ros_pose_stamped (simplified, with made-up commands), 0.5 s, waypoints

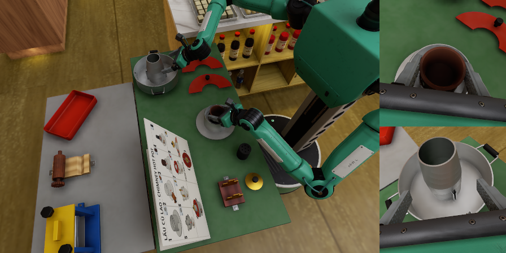R 605 -469 144, 62 -52 -59, -64 -77 0, 110. L 506 -127 97, 27 -75 -60, -94 -34 0, 68. Base. Camera 842 344 970, -19 -45 -87, -91 42 -2
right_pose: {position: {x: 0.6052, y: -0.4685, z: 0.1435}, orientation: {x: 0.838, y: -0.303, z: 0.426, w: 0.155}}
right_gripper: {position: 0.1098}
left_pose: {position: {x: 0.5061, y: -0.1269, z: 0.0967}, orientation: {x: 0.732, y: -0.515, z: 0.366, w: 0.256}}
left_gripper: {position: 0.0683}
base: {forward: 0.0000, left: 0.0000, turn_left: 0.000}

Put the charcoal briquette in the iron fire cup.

right_pose: {position: {x: 0.6054, y: -0.4684, z: 0.1434}, orientation: {x: 0.838, y: -0.303, z: 0.426, w: 0.156}}
right_gripper: {position: 0.1100}
left_pose: {position: {x: 0.5068, y: -0.1268, z: 0.0957}, orientation: {x: 0.732, y: -0.515, z: 0.366, w: 0.256}}
left_gripper: {position: 0.0903}
base: {forward: 0.0002, left: -0.0002, turn_left: 0.000}
